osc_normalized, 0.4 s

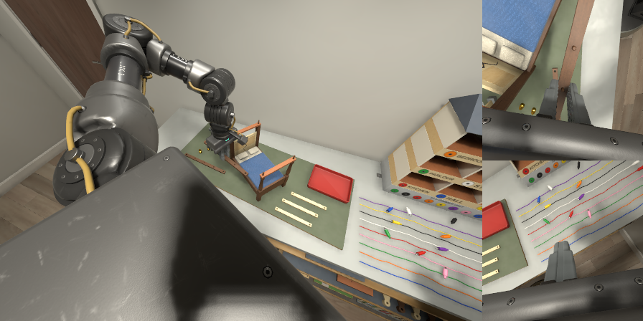R 488 -320 1095, 57 6 -82, 9 -100 -1, 0. L 352 410 992, -1 0 -100, -100 -4 1, 15. Base. Head 46 53. Camera 102 54 1532, 42 43 -80, 72 -69 0

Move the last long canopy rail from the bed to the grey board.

[0.000, 0.000, 0.000, 0.000, 0.000, 0.000, 1.00, -0.172, 0.201, -0.542, -0.003, -0.011, 0.293, 1.00, 0.000, 0.000, 0.000, 0.000, 0.000]
